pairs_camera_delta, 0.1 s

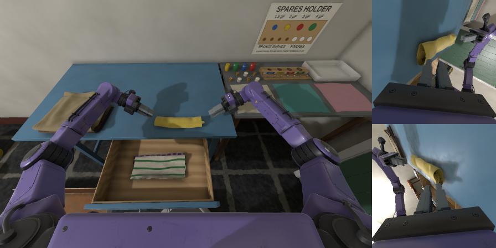R 133 -53 688, -84 46 29, 51 49 71, 13. L -179 -51 687, 84 45 29, 51 -50 -70, 14. Base. Head 0 55. Camera 1400, 0 -57 -82

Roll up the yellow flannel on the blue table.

R: position x=-1 y=+0 z=-1 rotation rx=-1.0 ry=+1.1 rz=+0.7 | L: position x=+1 y=+0 z=-1 rotation rx=-1.3 ry=-1.1 rz=-0.7 | base forward=+0 left=+0 turn_left=+0.0
